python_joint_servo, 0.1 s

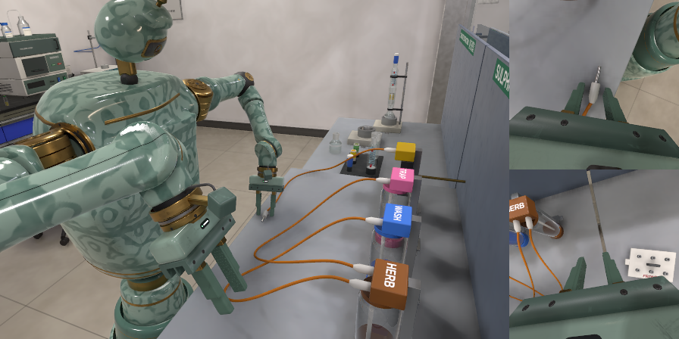R joints 113 72 -91 128 -131 99 26, 460 -306 296, 45 1 -89, 0 -100 -1, 32. L joints 73 92 -114 131 -120 44 -53, 250 318 16, 6 -37 -93, -99 -17 0, 35. Torso joints 326. Base. Camera 649 -618 643, -38 83 -42, 92 40 -5
right.servo_j([1.964, 1.258, -1.588, 2.234, -2.278, 1.733, 0.457])
right.gripper.move(0.032)
left.servo_j([1.272, 1.606, -1.988, 2.293, -2.088, 0.761, -0.932])
left.gripper.move(0.035)
torso.move(0.326)
base.move(0.000, 0.000, 0.000)

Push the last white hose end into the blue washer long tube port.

left.servo_j([1.271, 1.608, -1.989, 2.291, -2.085, 0.759, -0.936])
left.gripper.move(0.000)
